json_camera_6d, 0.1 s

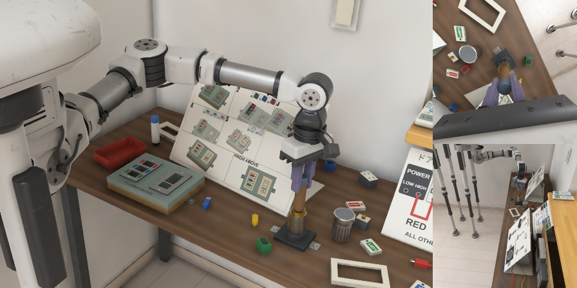R 190 90 1080, -3 87 49, -81 27 -53, 24. Base. Camera 1459, 2 -87 -49
{"arm": {"position": [0.190, 0.090, 1.080], "rotation": [0.589, 0.412, -0.695, -0.808, 0.268, -0.525], "gripper": 0.024}, "base": [0.000, 0.000, 0.000]}

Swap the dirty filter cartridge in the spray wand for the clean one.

{"arm": {"position": [0.172, 0.057, 1.079], "rotation": [0.585, 0.413, -0.698, -0.810, 0.266, -0.522], "gripper": 0.015}, "base": [0.000, 0.000, 0.000]}
